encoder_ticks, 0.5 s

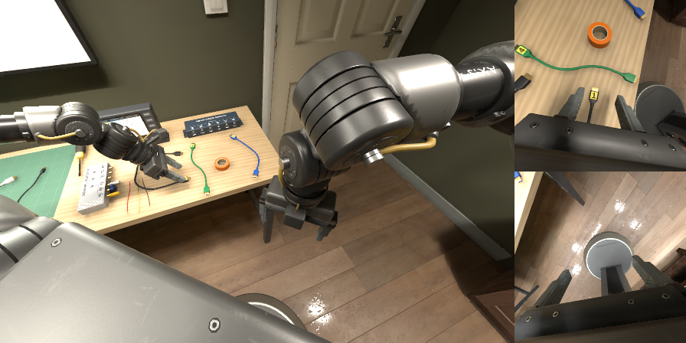R joints 108 -6 -83 124 -83 18 -138, 316 23 931, 0 0 -100, 0 -100 0, 110. L joints -32 96 14 122 -41 1 78, 423 431 811, 37 -36 -86, -70 -71 0, 56. Torso joints 623. Camera 122 28 1315, 61 23 -76, 36 -93 0
3282,1979,1100,3453,1099,2250,474,110,1681,3138,2209,3438,1577,2059,2932,56,623

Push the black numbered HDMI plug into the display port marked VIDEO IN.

3282,1980,1100,3453,1099,2250,473,110,1591,3177,2203,3400,1670,2060,2913,34,622
